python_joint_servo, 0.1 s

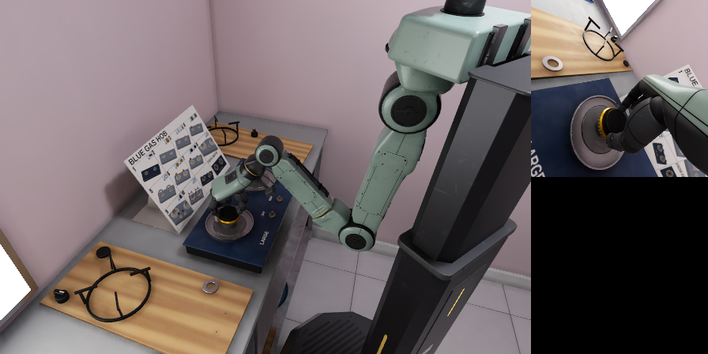R joints -36 0 132 11 -95 -31, 405 288 121, 18 -7 -98, 38 92 0, 32, tips 19 21 148, 19 90 150, 8 54 76, -14 52 67. Torso joints 641. Base. Camera -322 630 865, 66 -44 -61, -54 -84 1
arm.servo_j([-0.622, -0.003, 2.312, 0.193, -1.661, -0.540])
arm.gripper.move(0.032)
arm.move_thumb(0.019, 0.021, 0.148)
arm.move_index(0.019, 0.090, 0.150)
arm.move_middle(0.008, 0.054, 0.076)
arm.move_ring(-0.014, 0.052, 0.067)
torso.move(0.641)
base.move(0.000, 0.000, 0.000)

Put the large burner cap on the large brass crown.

arm.servo_j([-0.615, -0.006, 2.306, 0.198, -1.663, -0.547])
arm.gripper.move(0.017)
arm.move_thumb(0.021, 0.040, 0.145)
arm.move_index(0.021, 0.073, 0.147)
arm.move_middle(0.008, 0.053, 0.076)
